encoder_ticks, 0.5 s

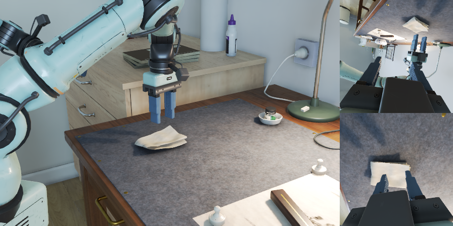R joints 47 36 52 92 -52 66 -43, 392 -313 70, -3 1 -100, 88 -47 -3, 42. L joints 3 31 21 106 48 51 56, 320 -100 195, -19 -91 -38, 98 -21 0, 70. Torso joints 280. Camera -534 -608 464, 89 26 -37, 27 -96 -3
2581,2455,2637,3090,1458,2801,1560,42,2077,2406,2289,3256,2597,2628,2685,70,280

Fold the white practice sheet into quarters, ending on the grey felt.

2573,2548,2635,3049,1387,2816,1371,42,2077,2406,2289,3256,2597,2628,2684,70,280
